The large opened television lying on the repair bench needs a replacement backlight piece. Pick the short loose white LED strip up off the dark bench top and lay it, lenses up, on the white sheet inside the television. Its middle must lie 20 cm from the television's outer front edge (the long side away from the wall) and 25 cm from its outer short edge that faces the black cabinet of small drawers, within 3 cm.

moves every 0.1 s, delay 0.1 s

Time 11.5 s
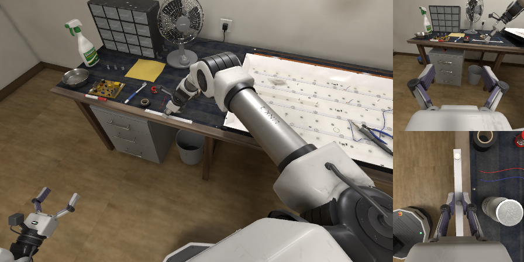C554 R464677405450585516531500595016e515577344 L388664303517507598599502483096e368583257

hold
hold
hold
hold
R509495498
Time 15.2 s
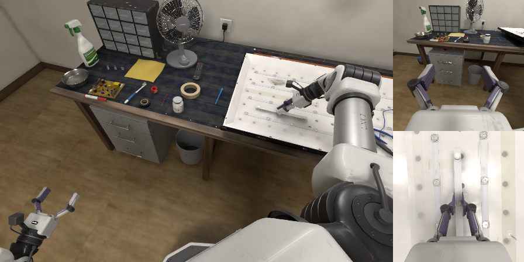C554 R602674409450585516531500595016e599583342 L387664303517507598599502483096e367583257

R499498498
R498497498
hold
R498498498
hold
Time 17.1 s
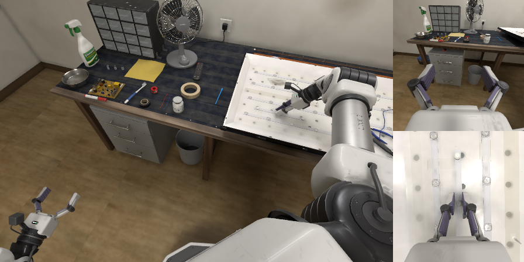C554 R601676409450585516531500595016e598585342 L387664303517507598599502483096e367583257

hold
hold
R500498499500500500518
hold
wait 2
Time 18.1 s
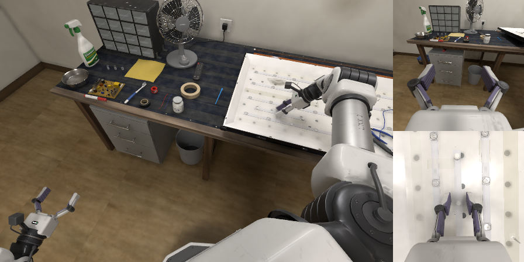C554 R601676409450585516531500595034e598584342 L387664303517507598599502483096e367583257

R505468496500500500516
R509462495
R513459494500500500507
R515458493
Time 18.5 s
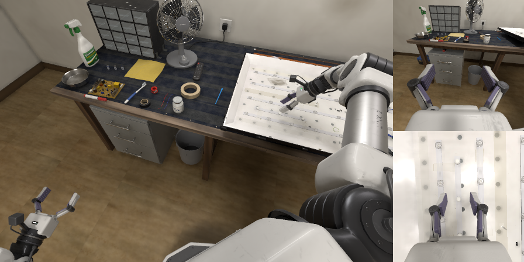C554 R604665408451585517532500595050e604573339 L387664303517507598599502483096e367583257

R513462493
R510472494
R505483495
R502492497
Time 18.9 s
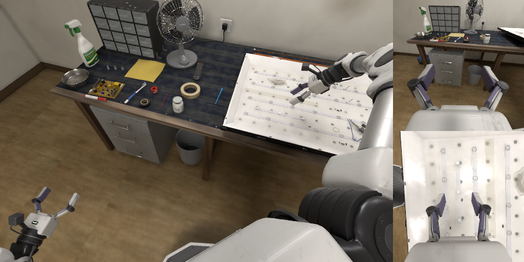C554 R609651407451585517532500595058e612564333 L387664303517507598599502483096e367583257

R500496498500500500503
hold
hold
hold
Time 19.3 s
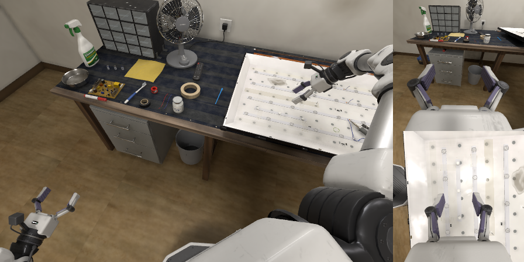C554 R609649406451585517532500595061e613563332 L387664303517507598599502483096e367583257

hold
hold
hold
hold
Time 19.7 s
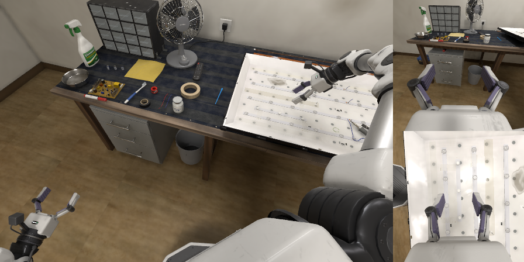C554 R609649406451585517532500595061e613563332 L387664303517507598599502483096e367583257

hold
hold
hold
hold
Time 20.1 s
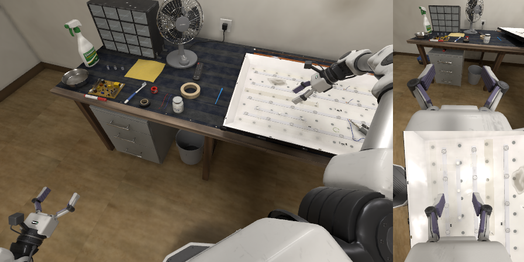C554 R609649406451585517532500595061e613563332 L387664303517507598599502483096e367583257

done
